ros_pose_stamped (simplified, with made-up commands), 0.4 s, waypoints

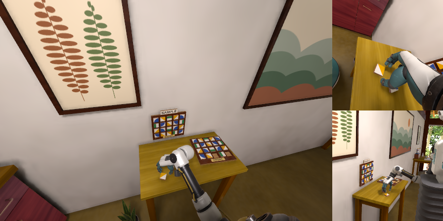R 432 -207 51, 0 0 -100, 68 74 0, 44, tips 15 17 124, 24 77 125, 7 77 125, -10 41 66, -21 39 60. Base. Camera 72 -42 730, 77 -37 -51, -43 -90 0
pose: {position: {x: 0.4315, y: -0.2068, z: 0.0507}, orientation: {x: 0.363, y: 0.932, z: 0.000, w: 0.001}}
gripper: {position: 0.0445}
thumb: {thumb_x: 0.0148, thumb_y: 0.0174, thumb_z: 0.1243}
index: {index_x: 0.0239, index_y: 0.0765, index_z: 0.1254}
middle: {middle_x: 0.0068, middle_y: 0.0773, middle_z: 0.1251}
ring: {ring_x: -0.0102, ring_y: 0.0406, ring_z: 0.0657}
little: {little_x: -0.0215, little_y: 0.0391, little_z: 0.0596}
base: {forward: 0.0000, left: 0.0000, turn_left: 0.000}

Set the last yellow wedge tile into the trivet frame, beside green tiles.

pose: {position: {x: 0.4311, y: -0.1900, z: 0.0375}, orientation: {x: 0.325, y: 0.946, z: 0.001, w: 0.002}}
gripper: {position: 0.0443}
thumb: {thumb_x: 0.0145, thumb_y: 0.0175, thumb_z: 0.1243}
index: {index_x: 0.0238, index_y: 0.0762, index_z: 0.1254}
ring: {ring_x: -0.0103, ring_y: 0.0405, ring_z: 0.0656}
little: {little_x: -0.0213, little_y: 0.0389, little_z: 0.0593}
base: {forward: 0.0000, left: -0.0001, turn_left: 0.000}
